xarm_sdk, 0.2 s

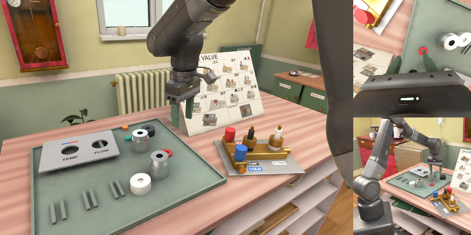R 540 241 126, 0 -1 -100, -82 58 0, 59. Base. Camera -36 252 418, 89 1 -45, 3 -100 3
arm.set_servo_cartesian([540.4, 241.1, 125.7, -179.7, -0.4, -125.3])
arm.set_gripper_position(455)
base.move(0.0, 0.0, 0.0)

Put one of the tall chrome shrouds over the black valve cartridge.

arm.set_servo_cartesian([540.1, 292.5, 120.8, -180.0, 0.1, -122.3])
base.move(-0.1, 0.0, 0.0)
